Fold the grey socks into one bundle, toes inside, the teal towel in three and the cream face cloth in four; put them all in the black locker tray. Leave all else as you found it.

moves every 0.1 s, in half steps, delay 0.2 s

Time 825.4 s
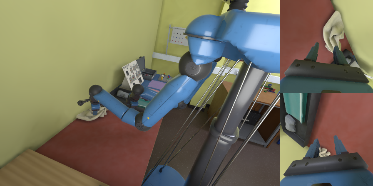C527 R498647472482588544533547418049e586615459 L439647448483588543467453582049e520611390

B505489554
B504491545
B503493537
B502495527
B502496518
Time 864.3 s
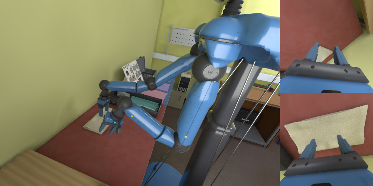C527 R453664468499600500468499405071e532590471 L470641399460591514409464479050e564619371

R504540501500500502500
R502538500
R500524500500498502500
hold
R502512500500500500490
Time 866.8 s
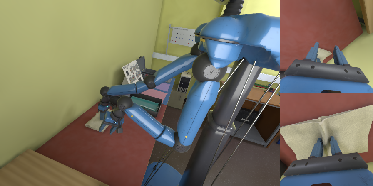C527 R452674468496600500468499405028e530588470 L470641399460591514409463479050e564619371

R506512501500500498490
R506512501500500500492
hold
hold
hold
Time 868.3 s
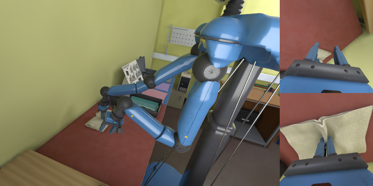C527 R452674468496600500468499405010e530588471 L470641399460591514409463479050e564619371

R504482501500500500500
R504450501502500502500
R502430500503500505500
R504416503503504507500
R505410507502508509500
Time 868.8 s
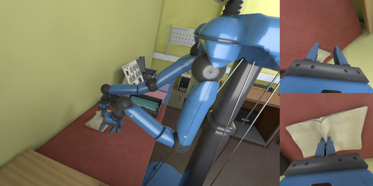C527 R453668468494600501468499405009e534593471 L470642399460591514409464479050e564619371

R506420513502514511500
R504434519500522512500
R503448525497528514500
R503454527497532516500
R504458529495534517500
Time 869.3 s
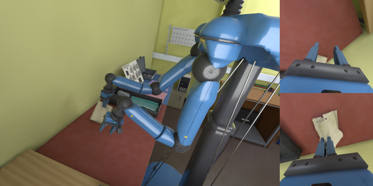C527 R454648470485599503458497409009e542599471 L470641399460591514409464479050e564619371

R506460530495534517500
R506460530497534516500
R505460527497534516500
R504460529495534517500
R504462531495534517500
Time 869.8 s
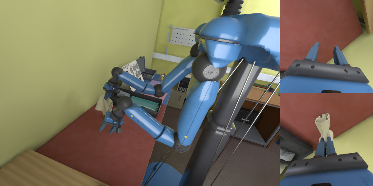C527 R455635479470595507432484429009e548604474 L470641399460591514409464479050e564619371

R505466536495534515500
R506470542493534515500
R508478551491532515500
R509484557489532514500
R510490565487532514500
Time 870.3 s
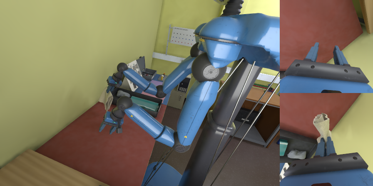C527 R456626489459590513417468455009e552607476 L470641399460591514409464479050e564619371

R510494571485532513500
R510496573485532515500
R510496573485532515500
R512496574485532513500
R512496574485534513500
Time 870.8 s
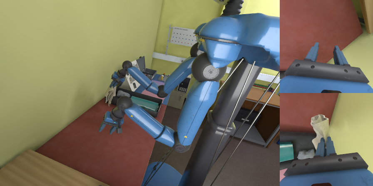C527 R458624506452587514413454483009e557609482 L470641399460591514409464479050e564619371

R510498573485532513500
R510500573487530514500
R510504573489526514500
R512514574492520511500
R512528574496512509500
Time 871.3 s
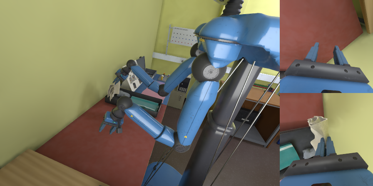C527 R461624529445582518420443519009e560609489 L470641399460591514409464479050e564619371

R511532567
R506522540501502504500
hold
R500500498500500500500
hold
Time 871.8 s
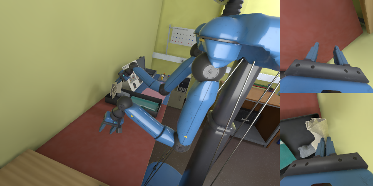C527 R464630544442579520426438526009e563609494 L470641399460591514409464479050e564619371

hold
hold
hold
hold
hold
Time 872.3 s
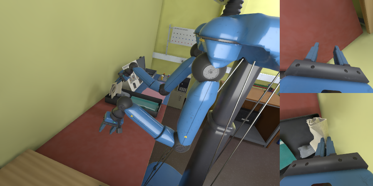C527 R464630544442579520425439526009e563609494 L470641399460591514409464479050e564619371

hold
hold
hold
hold
hold
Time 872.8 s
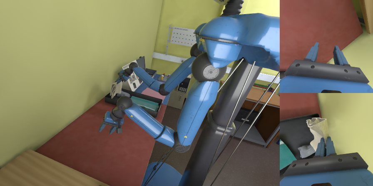C527 R464630544442579520425439526009e563609494 L470641399460591514409464479050e564619371

hold
hold
hold
hold
hold
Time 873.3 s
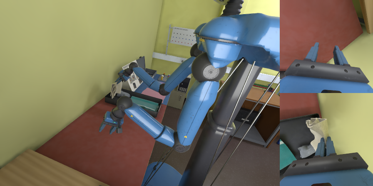C527 R464630544442579520425439526009e563609494 L470641399460591514409464479050e564619371

hold
hold
hold
hold
R502500498
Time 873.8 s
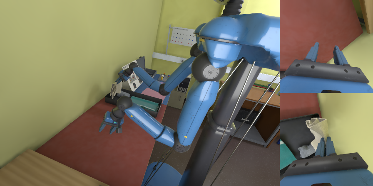C527 R464630544442579520425439526009e563609494 L470641399460591514409464479050e564619371

R516508493
R525520489
R516532491
R498536500
R474534509
R456526514
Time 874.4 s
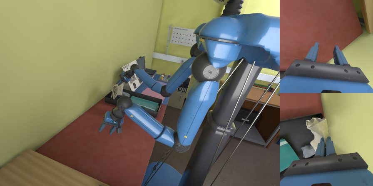C527 R467633543442579520425439526009e567611492 L470641399460591514409464479050e564619371

R458526514
R471532511498500498500
R500544500499500496500
R531554490499500496500
R553556482497502495500
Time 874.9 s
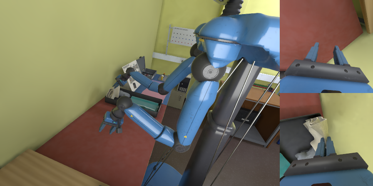C527 R459642545442579520425439526009e560608495 L470641399460591514409464479050e564619371

R561550480497502495500
R564552478499500496500
R559552479499500496500
R554548482
R548540483
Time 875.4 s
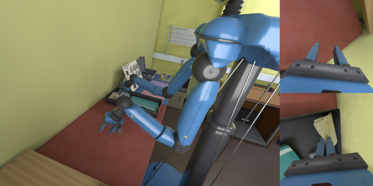C527 R471658541446582518422443527009e571614489 L470641399460591514409464479050e564619371

R542530486
R535522489
R520512492
R507504497
hold
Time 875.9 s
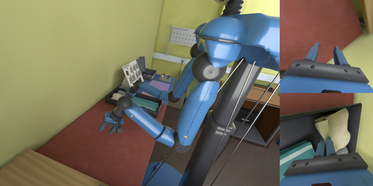C527 R484668537447583518422444527009e582617483 L470641399460591514409464479050e564619371

R500500500
hold
R500498500500500500510
R504494499500500500504
R509490498500500500517
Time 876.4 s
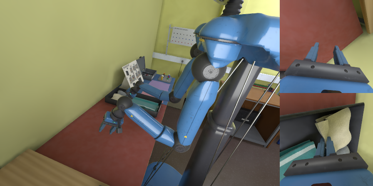C527 R485669536447583518422444527009e583617483 L470641399460591514409464479050e564619371

R509490496
R509488496500500500519
R509484498
R511478498500500500532
R513466496
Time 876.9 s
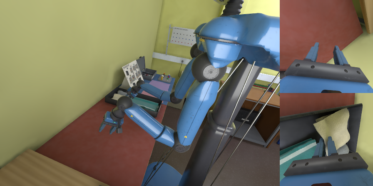C527 R487666535447583518422444527022e585618482 L470641399460591514409464479050e564619371

R515450495500500500510
R518434493
R518422493500500500506
R520414494
R520416494
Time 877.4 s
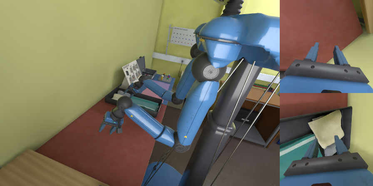C527 R491653534447583518422444527059e587618480 L470641399460591514409464479050e564619371

R511448496
hold
R500498502
hold
R500500500
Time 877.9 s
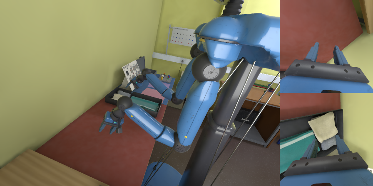C527 R494639533447583518422444527059e587618480 L470641399460591514409464479050e564619371

hold
hold
hold
hold
hold
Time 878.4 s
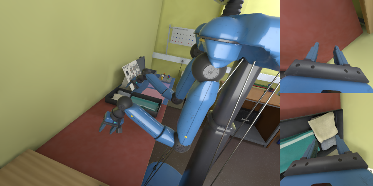C527 R494639533447583518422444527059e587618481 L470641399460591514409464479050e564619371

hold
hold
hold
hold
hold
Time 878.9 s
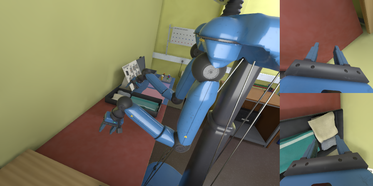C527 R494639533447583518422444527059e587618481 L470641399460591514409464479050e564619371

done
